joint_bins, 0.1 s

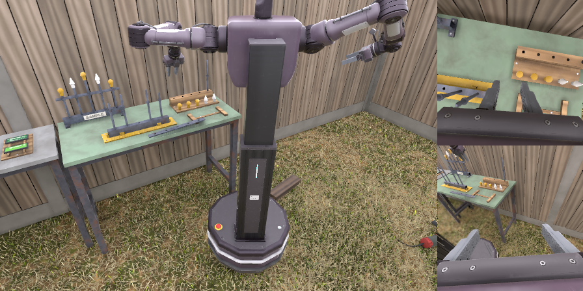R joints 46 136 -82 107 -8 77 -127, 265 -485 1184, 45 74 -50, 86 -52 0, 110. L joints 66 99 -68 123 -74 -18 -32, 399 466 1063, 32 22 -92, 57 -82 0, 36. Torso joints 829. Base. Camera -1188 164 1615, 83 1 -56, 1 -100 0

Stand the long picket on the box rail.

128 128 128 128 128 128 128 255 130 113 133 121 120 127 125 84 128 128 128 128
